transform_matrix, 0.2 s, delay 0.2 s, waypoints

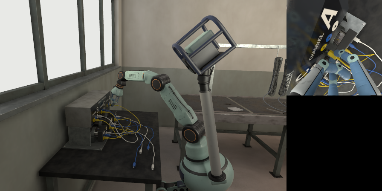R 575 -322 178, 37 -1 -93, -93 0 -37, 19, tips 0 28 102, 11 1 148, -12 1 148. Base. Camera 253 1047 599, 5 -97 -24, -100 -6 3
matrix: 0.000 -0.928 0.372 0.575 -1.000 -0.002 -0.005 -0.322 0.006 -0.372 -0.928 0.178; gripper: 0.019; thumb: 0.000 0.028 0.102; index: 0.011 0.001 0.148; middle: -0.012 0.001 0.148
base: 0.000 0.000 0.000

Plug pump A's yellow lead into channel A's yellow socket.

matrix: -0.001 -0.928 0.373 0.581 -1.000 -0.001 -0.006 -0.322 0.006 -0.373 -0.928 0.177; gripper: 0.004; thumb: 0.000 0.028 0.103; index: -0.007 -0.001 0.140; middle: 0.006 -0.001 0.140
